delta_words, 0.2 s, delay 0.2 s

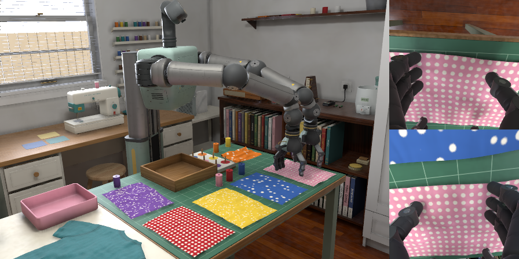R 392 588 1417, -1 100 0, -64 -1 76, 90, tips 0 -54 145, 23 53 147, 0 53 147, -23 52 147. L 498 587 1507, 0 100 0, 65 0 -76, 90, tips 0 55 145, 23 -53 147, 0 -53 146, -23 -53 147. Base. Camera 624, -1 27 96, 100 4 0

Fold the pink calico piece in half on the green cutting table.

R left 1 down 2 away 1 open 1t500500500i500500500m500500500r500500500 L left 1 down 3 away 1 open 1t500501501i500500500m500500500r500500500 B500500500
